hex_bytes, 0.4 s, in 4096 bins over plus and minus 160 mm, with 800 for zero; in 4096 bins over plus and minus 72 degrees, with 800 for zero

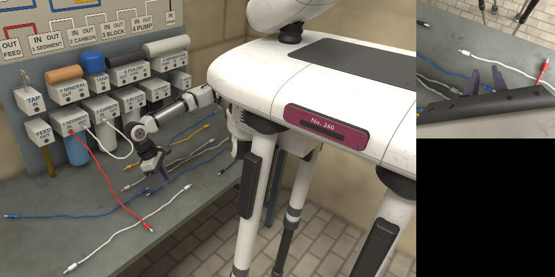R -135 773 879, 41 91 -6, -15 0 -99, 28. Base. Camera 855, 2 55 83, 100 -3 0

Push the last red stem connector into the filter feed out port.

7EBC9A71E7277ABA09BE5800800800
